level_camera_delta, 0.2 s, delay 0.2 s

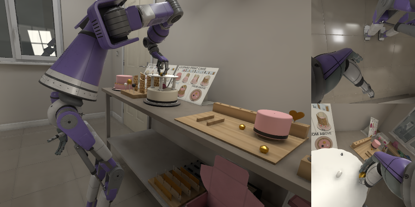R 44 66 1106, 0 100 0, 78 0 -62, 14, tips 12 32 123, 24 60 124, 4 63 125, -10 41 58. L -600 545 941, -22 40 -89, -25 -91 -35, 96, tips 15 12 123, 21 -106 124, 4 -106 125, -13 -107 122. Base. Camera 1079, 1 24 97, 100 -6 0

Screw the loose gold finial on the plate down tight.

R501499498500536500486t508537482i497483493m502480491r500502498 L500500500500500500500 B500500500
